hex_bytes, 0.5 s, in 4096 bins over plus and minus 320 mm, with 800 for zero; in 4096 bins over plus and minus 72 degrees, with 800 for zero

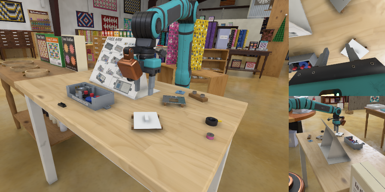R 5 192 558, 0 100 0, 78 0 -62, 54. Base. Camera 277, 1 36 93, 100 -4 0

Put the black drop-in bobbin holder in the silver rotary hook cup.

969B4580880D800A18834800800800
